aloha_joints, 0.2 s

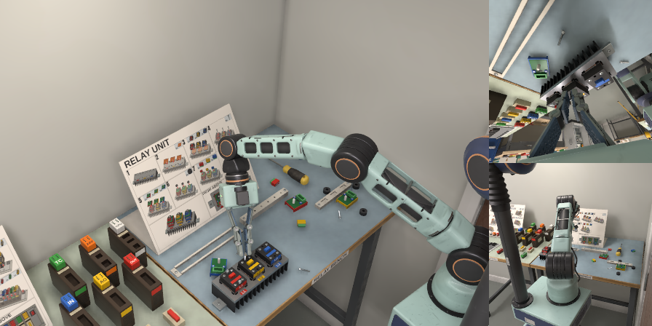R joints -24 58 -4 57 28 91 38, 494 316 104, -52 25 -82, -40 -92 -3, 8. Torso joints 365. Base. Camera -357 1046 1382, 58 -49 -65, -62 -78 4
[-0.417, 1.018, -0.069, 0.988, 0.489, 1.587, 0.668, 0.06, 0.365, 0.000, 0.000, 0.000]

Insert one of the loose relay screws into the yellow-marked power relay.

[-0.416, 1.022, -0.068, 0.988, 0.488, 1.583, 0.666, 0.06, 0.365, 0.000, 0.000, 0.000]
